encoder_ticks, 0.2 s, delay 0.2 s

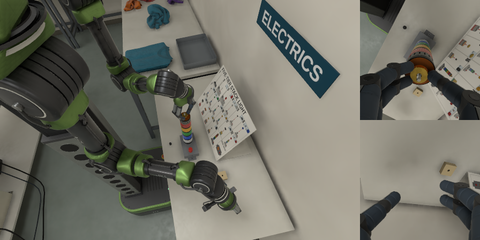R joints 26 -12 113 -14 -62 -128, 444 -384 171, 30 17 -94, -36 93 5, 56, tips 0 -37 145, 12 37 147, -12 36 147. L joints -53 2 120 -40 -111 -116, 349 -37 281, -4 -2 -100, 87 49 -5, 20, tips 0 19 146, 12 -17 147, -12 -17 147. Torso joints 740. Base. Camera 301 -519 947, 3 56 -83, 98 -19 -9
2349,1911,3333,1890,1342,593,56,0,-37,145,12,37,147,-12,36,147,1444,2066,3418,1595,790,727,20,0,19,146,12,-17,147,-12,-17,147,740,0,0,2048

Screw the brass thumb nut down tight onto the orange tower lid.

2349,1911,3333,1890,1342,594,57,0,-37,145,12,36,147,-12,36,147,1459,2030,3453,1683,917,547,1,0,-3,136,12,-2,140,-12,-1,140,740,0,0,2048
